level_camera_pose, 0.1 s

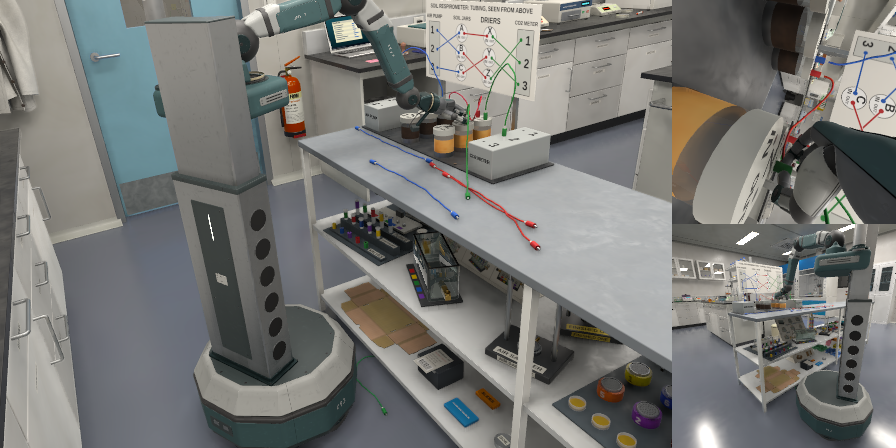R 401 528 1757, 82 47 -32, 38 -4 92, 0, tips 15 37 104, 18 59 107, 7 45 62. Base. Camera 1437, -4 44 90, 100 8 0
R600632689582547468538496592000t500500500i500500500m500500500 B500500500

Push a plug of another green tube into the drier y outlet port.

R600633689582547467538499593000t505513493i503485492
